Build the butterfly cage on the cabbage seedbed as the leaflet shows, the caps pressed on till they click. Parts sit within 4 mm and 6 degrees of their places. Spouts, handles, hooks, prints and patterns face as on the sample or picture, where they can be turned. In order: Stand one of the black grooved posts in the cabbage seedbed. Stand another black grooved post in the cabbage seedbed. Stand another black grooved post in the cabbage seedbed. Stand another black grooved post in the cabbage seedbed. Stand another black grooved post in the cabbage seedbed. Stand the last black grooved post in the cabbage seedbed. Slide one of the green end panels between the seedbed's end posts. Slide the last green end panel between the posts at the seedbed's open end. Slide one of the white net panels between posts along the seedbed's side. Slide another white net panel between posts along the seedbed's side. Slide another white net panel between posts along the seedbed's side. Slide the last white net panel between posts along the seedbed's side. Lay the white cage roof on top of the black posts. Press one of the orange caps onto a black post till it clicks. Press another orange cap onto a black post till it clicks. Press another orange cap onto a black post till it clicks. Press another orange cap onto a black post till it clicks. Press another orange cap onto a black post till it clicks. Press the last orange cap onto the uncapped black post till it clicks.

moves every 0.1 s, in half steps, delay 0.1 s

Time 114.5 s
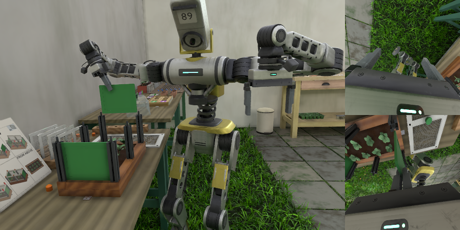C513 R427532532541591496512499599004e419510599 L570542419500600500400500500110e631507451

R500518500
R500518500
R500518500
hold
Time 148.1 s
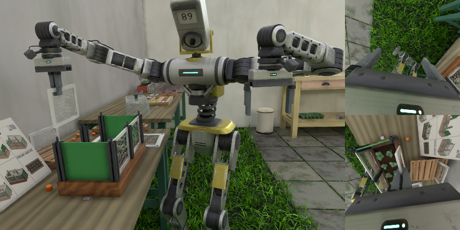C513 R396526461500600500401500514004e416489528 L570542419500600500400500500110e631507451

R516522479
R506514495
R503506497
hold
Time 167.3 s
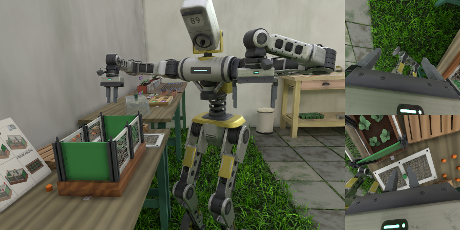C513 R421551552493598479404499529026e439511632 L567542443500600500401500517110e633507463

R496504498 L494502497 B540498449
B545498443
L497500500 B543498446
R501498501 B533499458
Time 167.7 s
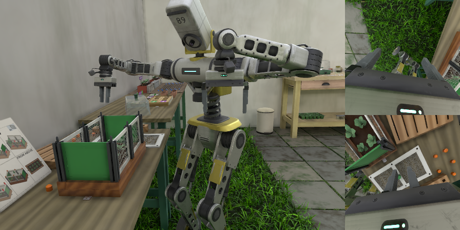C513 R408551560490598481410499543026e439512636 L536542429500600500405500532110e608507443

R501498501 B518499477
hold
R504498499 L507498502
hold
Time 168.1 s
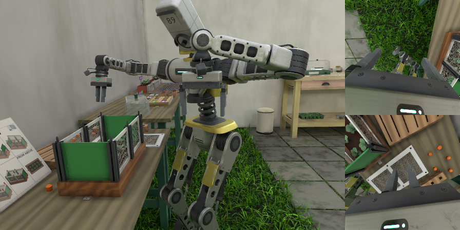C513 R403551563489598481413500549026e438511638 L523542426500600500407500538110e591507431

hold
hold
hold
R506506503501506499503
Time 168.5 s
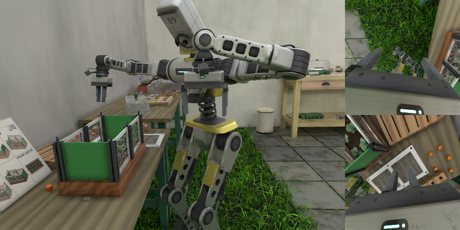C513 R403551563489598481413499548026e438511638 L524542426500600500407500537110e592507432

R513514505502514496509
R522526509502526493500
R532536511502538490510
R542546515502548487500
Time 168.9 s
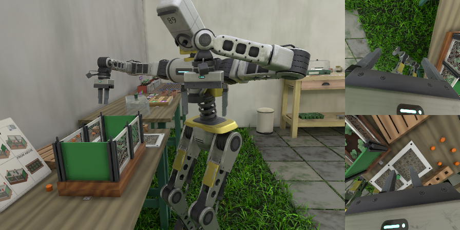C513 R407555564490598484420502560045e439512639 L523542426500600500407500537110e592507432

R548554518503554486506
R550556518505558487500
R552556520506560489500
R552558520506560489500
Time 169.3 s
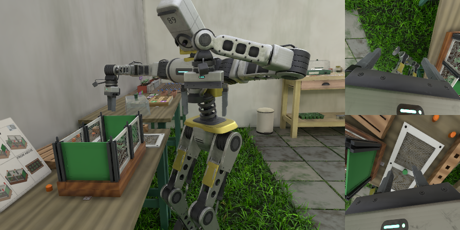C513 R417566568494599490451506587051e442514642 L523542426500600500407500537110e592507432

R550560518506558489500
R548566518507556490500
R545572518509554492500
R536576512506544495500
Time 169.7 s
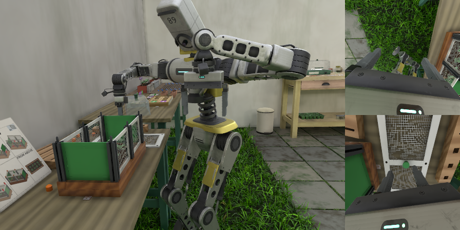C513 R427580572498600497491503600051e444515644 L523542426500600500407500537110e592507432

R525574509504530496500
R514556506503516497500
R506534503
R501516499
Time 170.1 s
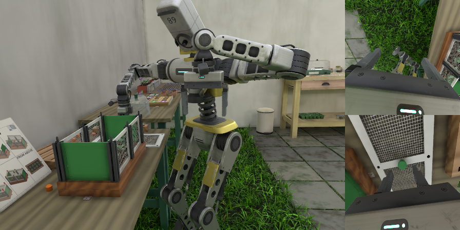C513 R432593574500600500510500599051e443516642 L523542426500600500407500537110e592507432

R499506499
hold
R500500500
hold
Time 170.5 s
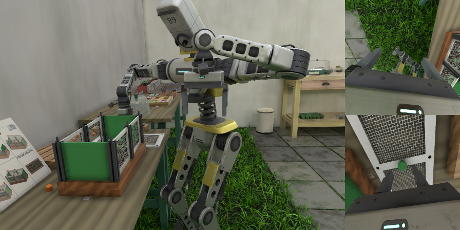C513 R432595574500600500510500599051e442517642 L523542426500600500407500537110e592507432

hold
hold
hold
hold
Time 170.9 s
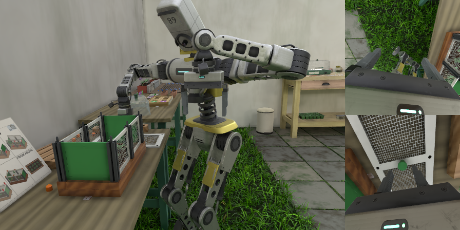C513 R432595574500600500510500599051e442517642 L523542426500600500407500537110e592507432

R501500501
hold
hold
hold
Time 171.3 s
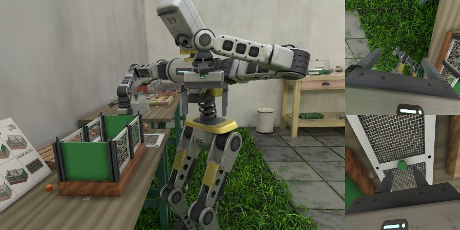C513 R432595574500600500510500599051e442517642 L523542426500600500407500537110e592507432

R499510499500502500500
R499524499
R499542501
R499552501500500503500
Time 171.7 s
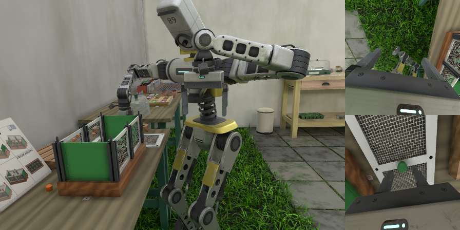C513 R432597574500600500511500599051e441517641 L523542426500600500407500537110e592507432

R500548500
R501534499
R500516500
hold
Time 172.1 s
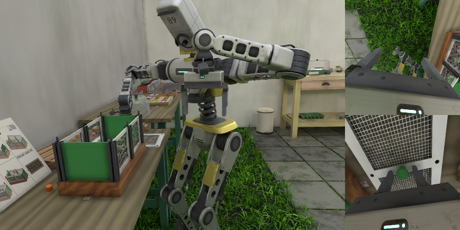C513 R432607574499600500511500599051e438519638 L523542426500600500407500537110e592507432

hold
R500500500500500500460
R500500500500500500460
R500500500500500500460
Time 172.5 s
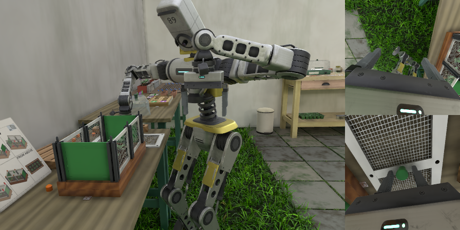C513 R432607574499600500511500599034e438519638 L523542426500600500407500537110e592507432

R500500500500500500490
R500500500500500500490
R500500500500500500490
hold
